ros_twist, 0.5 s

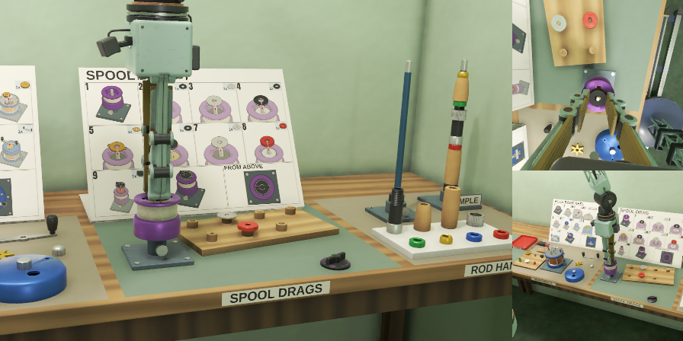R 537 -439 907, 0 0 -100, -100 6 0, 35. Camera -459 -206 1170, 90 -36 -23, -36 -93 4

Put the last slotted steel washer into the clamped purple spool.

twist: {linear: {x: 0.000, y: 0.000, z: -0.005}, angular: {x: 0.00, y: 0.00, z: 0.00}}
gripper: {position: 0.047}
